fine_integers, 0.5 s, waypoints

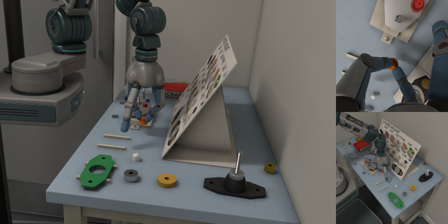R 381 -96 60, 0 0 -100, 89 -45 0, 7, tips 0 -12 157, 100 0 155, 0 14 158, -100 0 155. Base. Camera 395 -987 430, 6 93 -37, 100 -3 7
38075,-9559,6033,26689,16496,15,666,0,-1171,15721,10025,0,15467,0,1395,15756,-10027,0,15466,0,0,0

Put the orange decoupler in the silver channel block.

37230,-635,12310,24740,19436,-34,0,0,-314,15259,9725,0,15567,0,-9,15047,-9727,0,15566,-12,1,5
